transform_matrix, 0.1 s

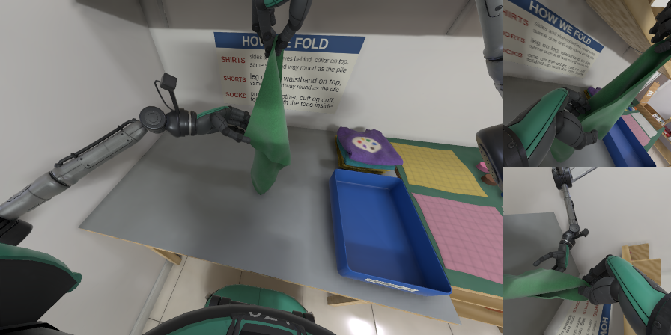R 493 31 450, 50 13 -86, -17 98 5, 0, tips 19 40 125, 23 54 127, 3 46 124, -13 47 122, -27 48 110. L 477 75 266, -20 -91 -37, -98 21 0, 41, tips 15 -19 124, 21 -75 125, 4 -75 125, -12 -76 122, -28 -78 109. Base. Head 9 43. Camera 126 13 535, 65 11 -75, 15 -99 -2
right matrix: -0.848 -0.173 0.501 0.493 -0.123 0.984 0.131 0.031 -0.516 0.049 -0.855 0.450; gripper: 0.000; thumb: 0.019 0.040 0.125; index: 0.023 0.054 0.127; middle: 0.003 0.046 0.124; ring: -0.013 0.047 0.122; little: -0.027 0.048 0.110
left matrix: -0.075 -0.978 -0.195 0.477 -0.363 0.209 -0.908 0.075 0.929 0.003 -0.371 0.266; gripper: 0.041; thumb: 0.015 -0.019 0.124; index: 0.021 -0.075 0.125; middle: 0.004 -0.075 0.125; ring: -0.012 -0.076 0.122; little: -0.028 -0.078 0.109
base: 0.000 0.000 0.000
head: 0.151 0.751

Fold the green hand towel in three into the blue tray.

right matrix: -0.848 -0.173 0.501 0.492 -0.124 0.984 0.131 0.031 -0.516 0.049 -0.855 0.450; thumb: 0.019 0.073 0.107; index: 0.018 0.029 0.116; middle: 0.005 0.041 0.120; ring: -0.013 0.046 0.122
head: 0.149 0.750
